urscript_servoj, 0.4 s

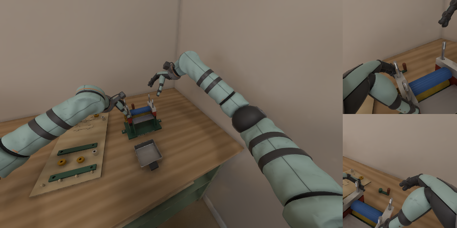R joints 85 40 -36 65 102 -79 54, 679 -76 216, -11 53 -84, 97 24 3, 81, tips 13 -11 103, 20 90 104, 6 89 106. L joints 75 42 -46 92 70 -83 109, 647 63 130, 14 -49 -86, -97 -26 -1, 71, tips 13 3 105, 20 -81 105, 6 -81 105. Torso joints 203. Base. Camera 176 -23 475, 75 -22 -63, -24 -97 4
servoj([1.4799, 0.6949, -0.6309, 1.1374, 1.7808, -1.3810, 0.9463]) # right
rq_move(0) # right
set_thumb([0.013, -0.011, 0.103]) # right
set_index([0.020, 0.090, 0.104]) # right
set_middle([0.006, 0.089, 0.106]) # right
servoj([1.3126, 0.7363, -0.8018, 1.6062, 1.2159, -1.4525, 1.8972]) # left
rq_move(29) # left
set_thumb([0.013, 0.003, 0.105]) # left
set_index([0.020, -0.081, 0.105]) # left
set_middle([0.006, -0.081, 0.105]) # left
set_torso([0.203])
set_base([0.000, 0.000, 0.0000])

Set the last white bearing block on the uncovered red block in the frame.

servoj([1.4800, 0.6945, -0.6309, 1.1363, 1.7808, -1.3808, 0.9454]) # right
servoj([1.3065, 0.7320, -0.8043, 1.6043, 1.2048, -1.4454, 1.8962]) # left
rq_move(77) # left
set_thumb([0.014, -0.016, 0.107]) # left
set_index([0.019, -0.070, 0.106]) # left
set_middle([0.005, -0.071, 0.104]) # left
set_base([0.000, 0.000, 0.0001])
